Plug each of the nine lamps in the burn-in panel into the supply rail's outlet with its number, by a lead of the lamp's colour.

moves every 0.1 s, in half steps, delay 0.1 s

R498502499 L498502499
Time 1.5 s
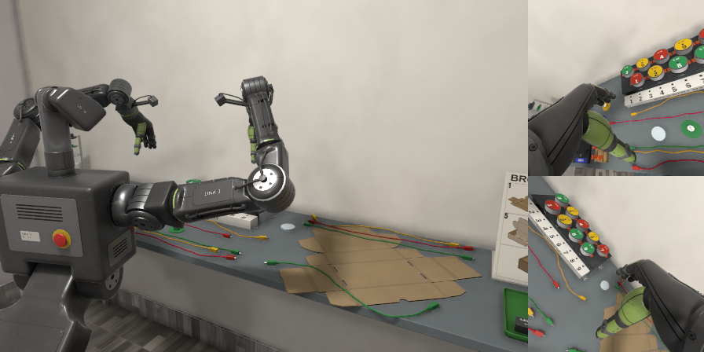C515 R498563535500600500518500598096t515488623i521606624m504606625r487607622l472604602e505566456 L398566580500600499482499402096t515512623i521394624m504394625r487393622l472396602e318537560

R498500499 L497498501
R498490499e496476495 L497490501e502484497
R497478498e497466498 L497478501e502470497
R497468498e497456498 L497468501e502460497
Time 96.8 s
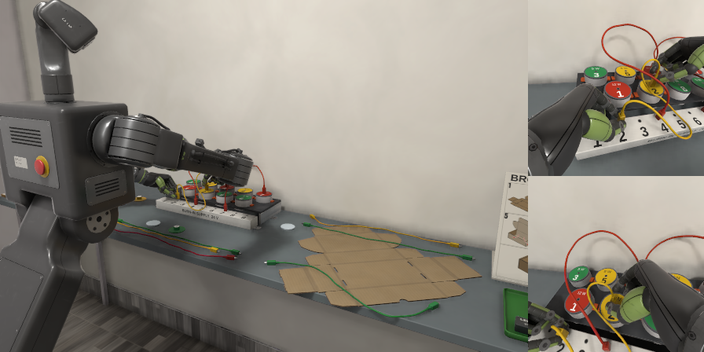C515 R443609624445573540555496583010t515529624i515565625m507544574r490540565l478539558e481568510 L412621621566571474457507410000t519461624i515440627m507455563r490457556l478459551e307574572

Lt502488496i502513496
Lt502486495i502515495
L501500498t502484494i503517494
L502496497t501483493i503519493
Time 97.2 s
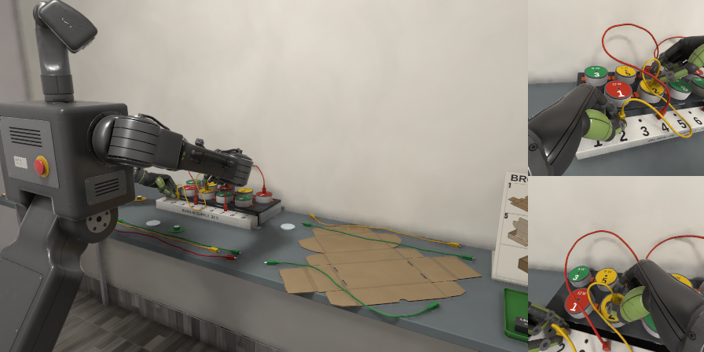C515 R443609624445573540555496584009t515530624i515564625m507543574r490540566l479539560e481568510 L412622621566571474457507410000t520461624i515440627m507455563r490457556l478459551e307574572

L500492496502500501500t500484494i503518494m500500499
L501492498504500505500t499489496i502512496
L500494500503500507500t497493498i502510497
L501496498504500505500t497492497
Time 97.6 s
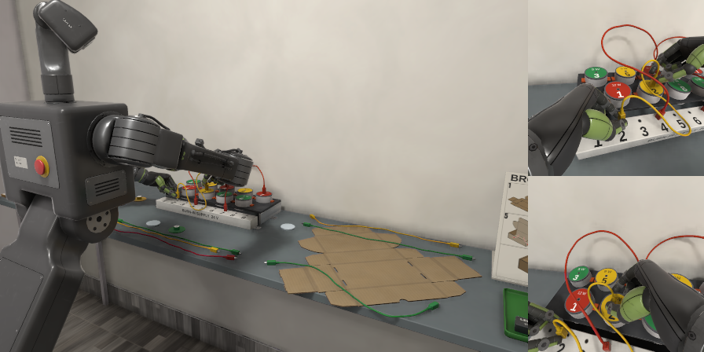C515 R442609624445573540555496584009t515530624i515564625m507543574r490540566l479539560e481568510 L412621621564572475457507410000t522460624i515440627m507455563r490457556l478459551e306574572

Lm500500501
L501500498i501510497
hold
hold
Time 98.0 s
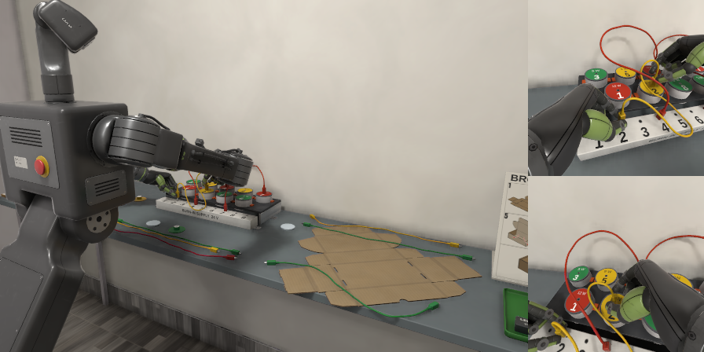C515 R443609624445573540555496584009t515530624i515564625m507543574r490540566l479539560e481568510 L412620621563574476457507410000t521461624i516440627m507455563r490457556l478459551e306573573

R505490492 L500486496503500507500
R511478486 L498468496507500516500
R516462479498500496500 L492452495511500524500
R514448474495500492500e530454493 L485442490514500530500t499490497
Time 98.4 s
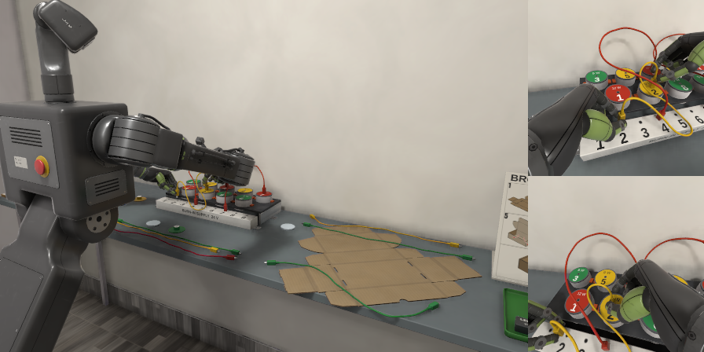C515 R444606623445573540555495583009t515530624i515564625m507543574r490540566l479539560e483568509 L412617621559578478457507410000t520461624i515440627m507455563r490457556l478459551e306572573

R510428466493498489500 L479436492516498531500
R509420456490498486500 L475438491516498531500t499489496i502513496
R513426442487498483500 L476440490515500533500t499487495i502515495
R520442430486498482500 L477442488515500533500t500486495i503517495m500500499
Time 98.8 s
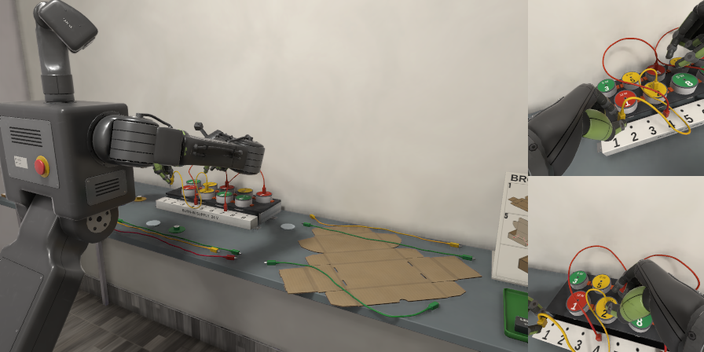C515 R447592616451579536554495584009t515530624i515564625m507543574r490540566l479539560e490558506 L406604620539591488456507411000t520461624i515439627m507455563r490457556l478459551e304564575

R529466419486498482500 L478452486515500533500t500484494i503518494e513460517
R535488414486498482500 L478462486515500533500t500483493i503520493
R539504411487498483500e539472445 L479478484515500533500
R539512411487498483500e535476444 L481496481515500533500
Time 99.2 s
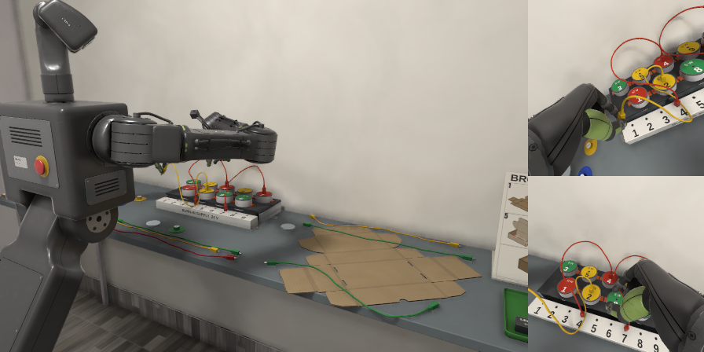C515 R453583599463589528553496585009t515530624i515564625m507543574r490540566l479539560e499549498 L400593618515599500454507411000t521460624i515440627m507455563r490457556l478459551e306557579

R539514411487498483500e533476443 L481514481516500531500t499489496i503515495
R539518411486498484500 L481532478515500533500t498494498i502510497
R539518411486498484500 L481546474515500533500t498493498
R540512414487498483500 L484552476518500532500t498491497i502511497m500500501
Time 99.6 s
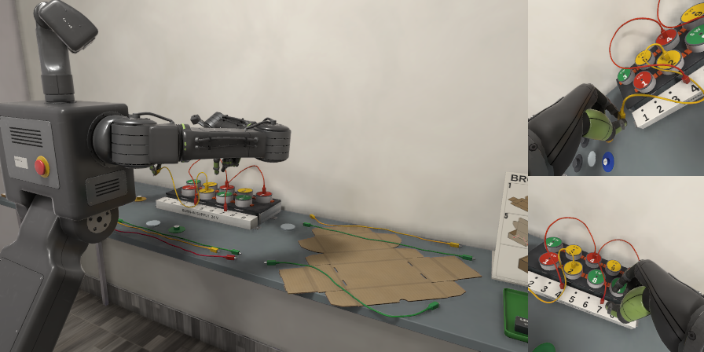C515 R463586579475595519552497585009t515530624i515564625m507543574r490540566l479539560e507545484 L394596615490599511453505412000t521460624i516440627m507455562r490457556l478459551e310557580

R540516414487498483500 L483562475515500533500t498491497i501510497
R539516416488498485500 L483562475515500533500
R539516416488500485500e514482436 L483562475516500531500e533518504
R538516413487500483500 L484564476516500531500e538520503
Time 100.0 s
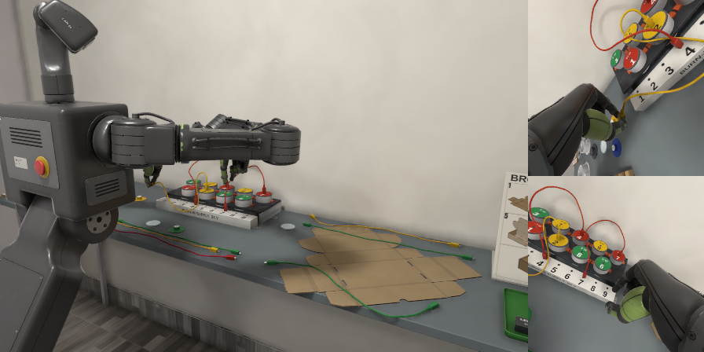C515 R473589560487599510551498586009t515530624i515564625m507543574r490540566l479539560e511544470 L390608610466591523451504413000t521461624i515440627m507455563r490457556l478459551e317561581

R537516415487498483500 L485564479515500533500e544524502
R536518416488498485500 L487564483515500533500
R534516422488500485500 L491566487515500528500
R530512434490500486500 L497564493512500522500
